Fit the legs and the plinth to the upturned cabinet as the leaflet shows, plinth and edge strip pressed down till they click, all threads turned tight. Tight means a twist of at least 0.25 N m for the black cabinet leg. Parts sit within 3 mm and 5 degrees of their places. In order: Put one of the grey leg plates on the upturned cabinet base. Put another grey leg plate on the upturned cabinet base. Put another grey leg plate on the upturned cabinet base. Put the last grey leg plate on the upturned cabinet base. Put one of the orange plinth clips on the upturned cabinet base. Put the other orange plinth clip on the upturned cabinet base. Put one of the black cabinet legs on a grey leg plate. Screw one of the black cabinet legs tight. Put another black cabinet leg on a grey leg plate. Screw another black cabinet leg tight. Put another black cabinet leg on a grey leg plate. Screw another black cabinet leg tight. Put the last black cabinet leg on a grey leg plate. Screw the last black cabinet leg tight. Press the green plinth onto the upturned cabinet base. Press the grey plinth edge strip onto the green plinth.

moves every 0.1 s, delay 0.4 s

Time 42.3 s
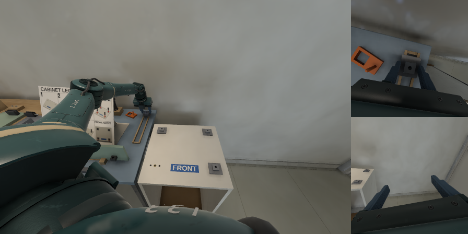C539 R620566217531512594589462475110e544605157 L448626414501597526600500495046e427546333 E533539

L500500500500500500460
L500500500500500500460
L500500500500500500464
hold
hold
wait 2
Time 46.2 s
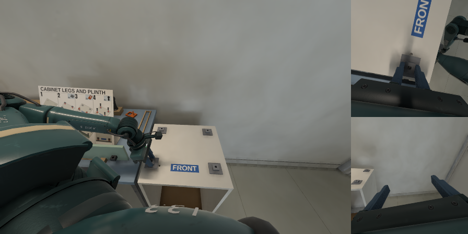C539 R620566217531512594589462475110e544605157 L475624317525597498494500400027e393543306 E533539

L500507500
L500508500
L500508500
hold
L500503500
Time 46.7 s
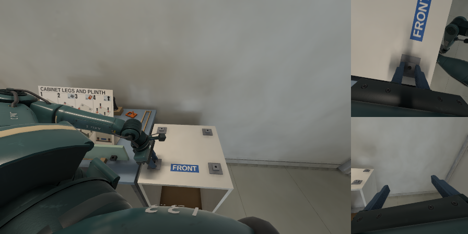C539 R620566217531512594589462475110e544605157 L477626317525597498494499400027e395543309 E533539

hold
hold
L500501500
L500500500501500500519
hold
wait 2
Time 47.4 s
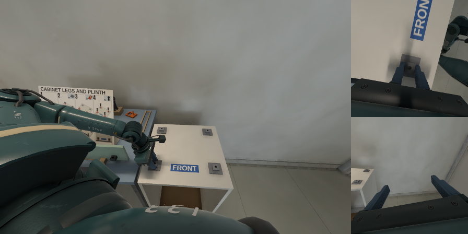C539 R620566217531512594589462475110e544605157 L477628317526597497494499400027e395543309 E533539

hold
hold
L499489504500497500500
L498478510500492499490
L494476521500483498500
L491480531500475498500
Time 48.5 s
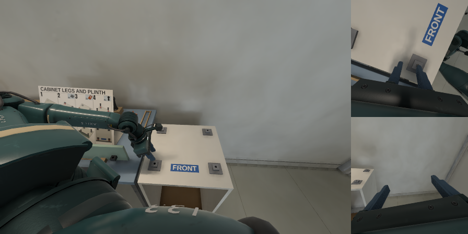C539 R620566217531512594589462475110e544605157 L474618327528596506523500403036e390542302 E533539

L483493536502471499500
L483494536502471499500
L483495536502471499500
L481495535502471499500
L481495534502471499500
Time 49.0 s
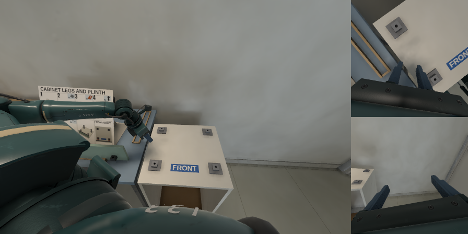C539 R620566217531512594589462475110e544605157 L465613348523595522570500429036e389542300 E533539

L481495534502471499500
L480495533502471500500
L481495532503471500500
L480495533503471500500
L480496532502471501500
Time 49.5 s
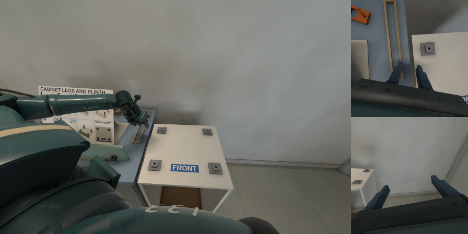C539 R620566217531512594589462475110e544605157 L455611367509593534597500476036e392541305 E533539

L480496531502471501500
L480496531502471501500e518495520
Re498498502 L479496530502471501500e521493520
L479495530502471501500
L480495529502472501500
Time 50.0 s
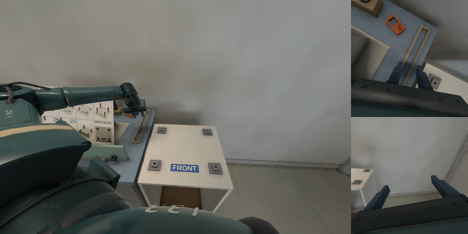C539 R620566217531512594589462475110e544605157 L444608385488592538595500530036e399541314 E533539

L481496528501473502500
L482497526501475502500
L486498520501480501500
L490498513501486501500
L495498507501493501500
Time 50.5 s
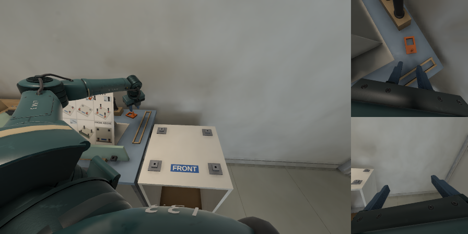C539 R620567217531512594589462475110e544605158 L432607401468590529567500575036e412540325 E533539

hold
L500500500500500500500
hold
hold
hold
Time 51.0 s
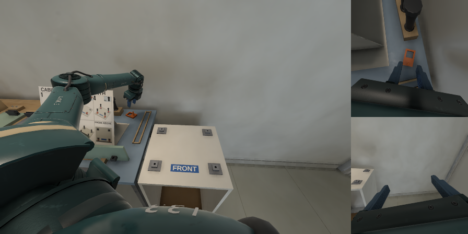C539 R620567217531512594589462475110e544605158 L427605409459589520543500590036e421540330 E533539

L497511502
L494522503
L493528504
L494529503
L496528502
L498525501
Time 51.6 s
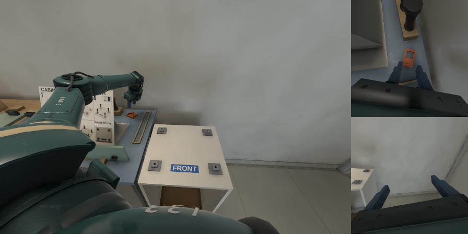C539 R620567217531512594589462475110e544605158 L425610410459589520543500590036e422542331 E533539

L500521500
L500517500
L500510500
hold
hold
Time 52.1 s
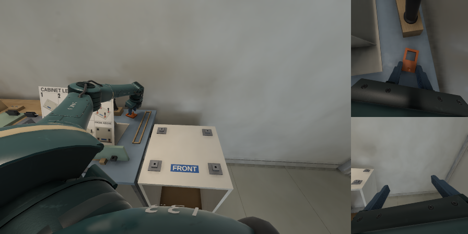C539 R620567217531512594589462475110e544605158 L424624411459589520544500590036e426549332 E533539

hold
L500500500500500500464
hold
hold
hold
hold
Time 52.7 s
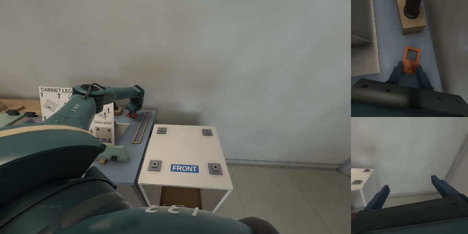C539 R620567217531512594589462475110e544605158 L424627411460589520544500590032e427550332 E533539

hold
hold
hold
hold
hold
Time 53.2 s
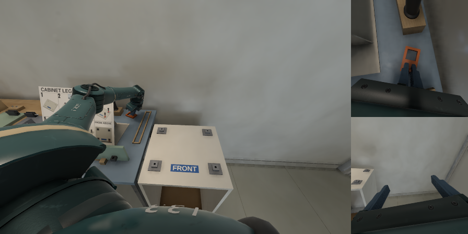C539 R620567217531512594589462475110e544605158 L424627411460589520544500590006e427550332 E533539

L504488497500502500500
L510476491500504500500e483481496
L520472481500507500500
L531476472500509501500
L537481466500511501500
L538485465499511500500
L539488465499511500500
L540490464499511500500
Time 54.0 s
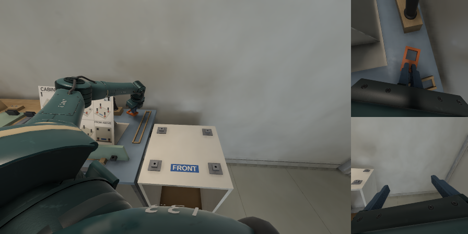C539 R620566217531512594589462475110e544605157 L432616403461589524552500585006e418542328 E533539

L541492464500511500500
L541494464500511500500e504496502
L542495463499512500500e509495505
L541496463499511500500
L542498463499511500500
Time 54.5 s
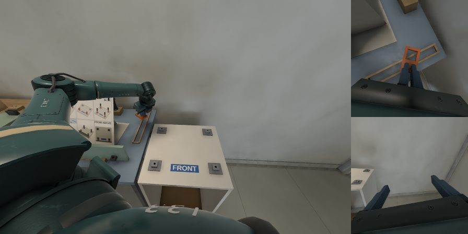C539 R620566217531512594589462475110e544605157 L454609384467589532569500572006e413539325 E533539

L542498464499511500500
L542499463500512500500
L542501463500511500500e527496513
L542502464499511500500
L542502464499511500500
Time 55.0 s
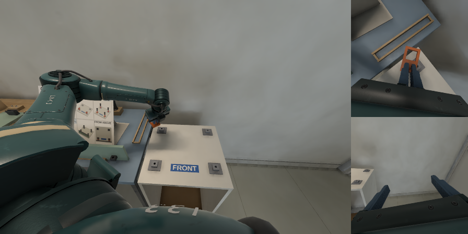C539 R620566217531512594589462475110e544605157 L476607364475589538583500556006e419538329 E533539

L542504463500511500500
L542505463500511500500
L542507463500512500500e547505507
L542507464499512499500e548505504
L542509464499511499500e550505500
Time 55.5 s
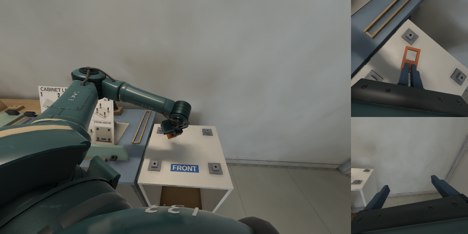C539 R620566217531512594589462475110e544605157 L499608344483589542593500537006e438538336 E533539

L542510464500511500500
L542511465500511500500
L541512465500511499500
L539513466500511500500
L537514468499511500500
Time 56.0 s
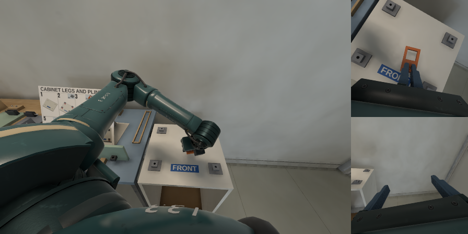C539 R620566217531512594589462475110e544605157 L522612325492589545599500517006e465541338 E533539

L530512475499508499500
L520508483500506499500
L510504491
hold
hold
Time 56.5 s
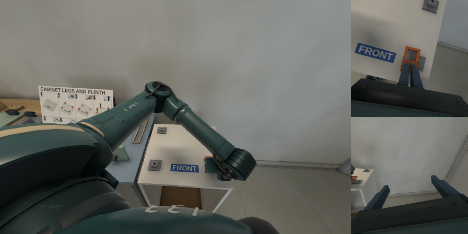C539 R620566217531512594589462475110e544605157 L542619308501589545600500498006e488549331 E533539

hold
L500500500
hold
hold
L501501502500499500500
L502502503500498500500
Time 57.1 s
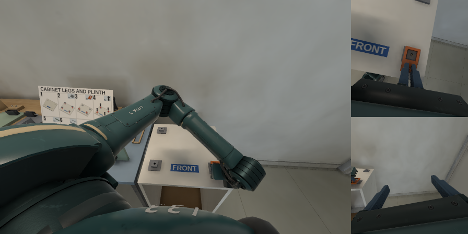C539 R620566217531512594589462475110e544605157 L545620306502589545600500495006e490550330 E533539

L502503503
L501503501
L500505500e502499499
L500508500
L500511500
L499514500
L499515500
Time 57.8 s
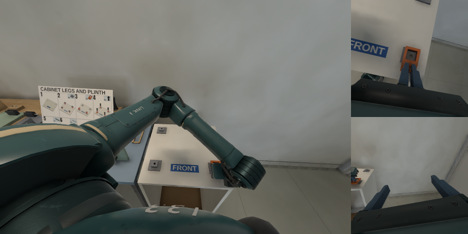C539 R620566217531512594589462475110e544605157 L545622307502589545600500497006e491550329 E533539

hold
hold
hold
L499507503
L499501503
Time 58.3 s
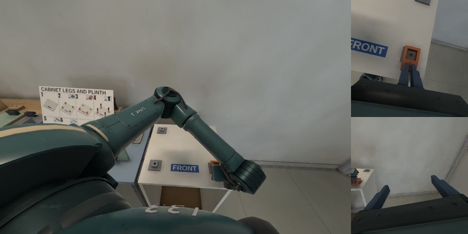C539 R620567217531512594589462475110e544605158 L546622307502588548600499497007e493550329 E533539

L499496503
L499493502
L500493501
hold
hold
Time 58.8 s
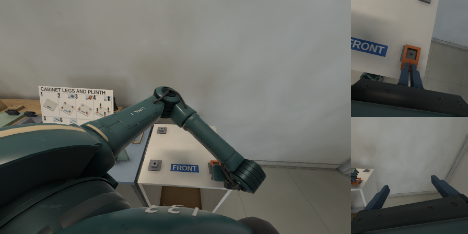C539 R620566217531512594589462475110e544605157 L545622307502589546600500497007e491550329 E533539

hold
hold
L500501499497501500500
L500502498494501500500
L500502499494501500500
L501502500496501500500
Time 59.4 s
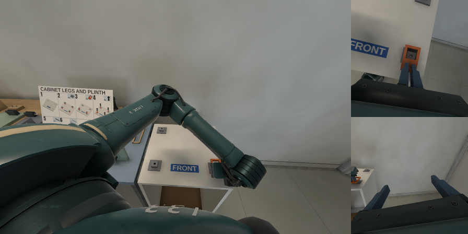C539 R620566217531512594589462475110e544605157 L545620307502589545600500497007e491549330 E533539

L500502499498501500500
L500503499
L500505500
L500508500
L500510500
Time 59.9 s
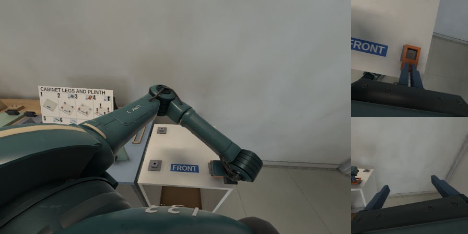C539 R620566217531512594589462475110e544605157 L545621306502593538600500495007e488550331 E533539

L500509500
L500505500
hold
hold
L500502501
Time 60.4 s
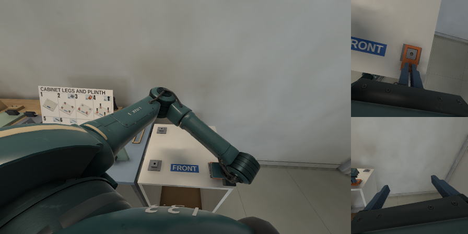C539 R620566217531512594589462475110e544605158 L545625306502593538600500495007e488552330 E533539

L500500501499500500529
hold
L500500500
hold
hold
hold
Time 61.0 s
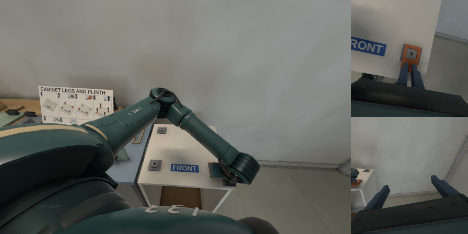C539 R620566217531512594589462475110e544605157 L545625306502593538600500495019e488552330 E533539

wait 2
L500491500
L500482500
L500474500
L499471500
L500472501e499481502
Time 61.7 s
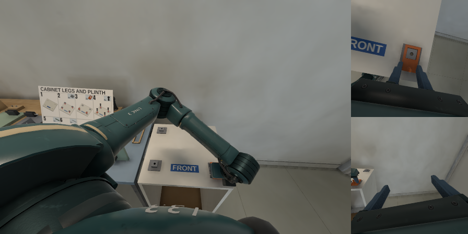C539 R620566217531512594589462475110e544605157 L545625306502593537600500495036e488551331 E533539

L500478500
L500488500
L500497500
hold
hold
